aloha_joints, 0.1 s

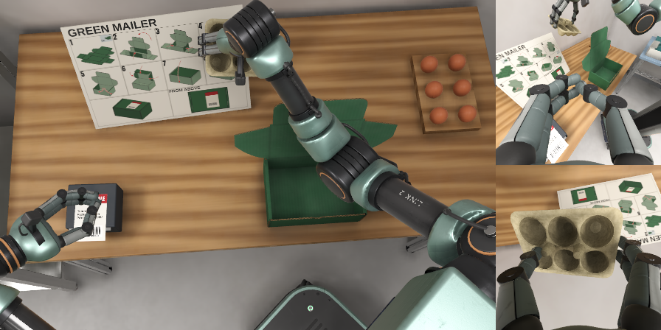R joints 45 4 87 -6 -109 -52, 665 -303 362, 37 -16 -92, 66 74 13, 109, tips 0 -63 147, 12 63 148, -12 63 148. L joints 46 11 65 78 -106 17, 615 112 393, -6 -91 -41, -100 6 0, 0, tips 0 4 145, 12 -5 146, -12 -4 146. Torso joints 850. Base. Camera 268 65 1322, 20 -21 -96, -72 -70 0
[0.811, 0.184, 1.129, 1.356, -1.844, 0.288, 0.00, 0.000, 0.004, 0.145, 0.012, -0.005, 0.146, -0.012, -0.004, 0.146, 0.780, 0.073, 1.514, -0.103, -1.900, -0.909, 0.87, 0.000, -0.063, 0.147, 0.012, 0.063, 0.148, -0.012, 0.063, 0.148, 0.850, 0.000, 0.000, 0.000]

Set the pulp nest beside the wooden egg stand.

[0.809, 0.185, 1.131, 1.358, -1.844, 0.289, 0.00, 0.000, 0.003, 0.144, 0.012, -0.004, 0.146, -0.012, -0.003, 0.145, 0.780, 0.071, 1.516, -0.105, -1.902, -0.909, 0.75, 0.000, -0.048, 0.149, 0.012, 0.051, 0.150, -0.012, 0.052, 0.150, 0.850, -0.009, -0.056, -0.048]
